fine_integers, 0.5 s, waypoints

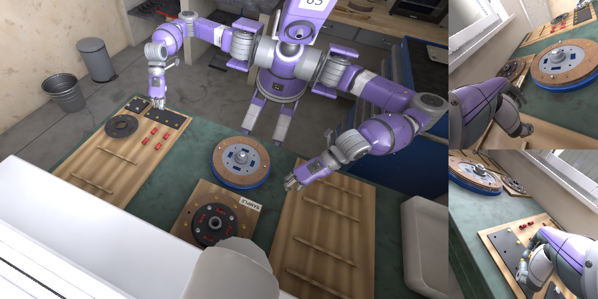R 378 -430 44, 0 0 -100, 92 39 0, 0, tips 18 34 106, 19 56 108, 7 44 67, -10 41 60. L 522 188 72, 0 0 -100, -69 72 0, 43, tips 14 -18 124, 23 -75 126, 6 -76 126, -10 -40 66. Base. Camera 960 51 730, -57 -17 -80, -39 92 7
37846,-42980,4422,-17288,-26225,29,35,1784,3439,10603,1864,5570,10757,654,4377,6691,-1009,4122,5993,52170,18785,7248,-11730,29125,50,4263,1442,-1800,12427,2333,-7543,12561,632,-7584,12568,-1008,-4030,6601,0,0,0

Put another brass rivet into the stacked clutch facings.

38596,-33075,7266,-18229,-25607,69,0,1781,3623,10492,1878,5326,10641,648,4376,6674,-1007,4127,5982,52172,18797,7244,-11731,29125,49,4316,1450,-1831,12434,2330,-7599,12560,630,-7590,12564,-1007,-4030,6611,-11,3,-1
